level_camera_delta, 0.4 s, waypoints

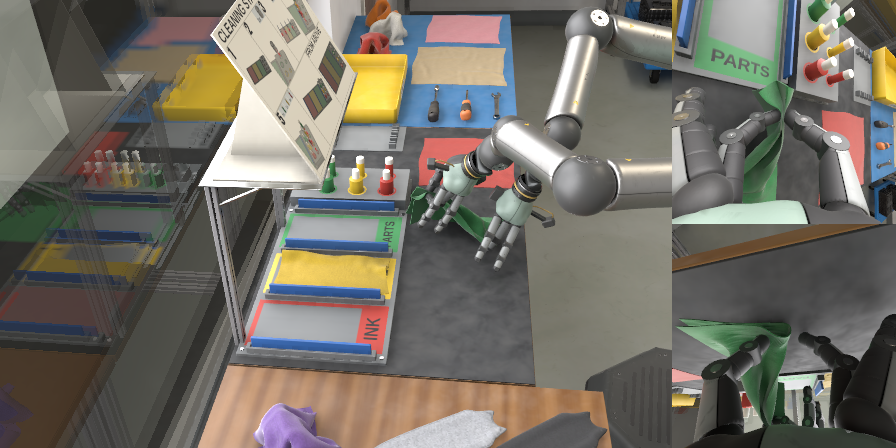R 283 1078 1420, -43 89 11, -25 -1 -97, 33, tips 0 -26 145, 23 103 129, 0 25 147, -23 102 129. L 156 986 1490, -54 70 47, 13 -49 86, 2, tips 0 9 144, 23 -89 139, 0 -11 146, -23 -89 139. Base. Camera 1097, -4 58 81, 100 7 0

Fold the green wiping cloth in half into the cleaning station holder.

R500501500500500500493t500504500i500500500m500495500r500500500 L500500500500500500498t500498499i500500500m500503499r500500500 B500500500
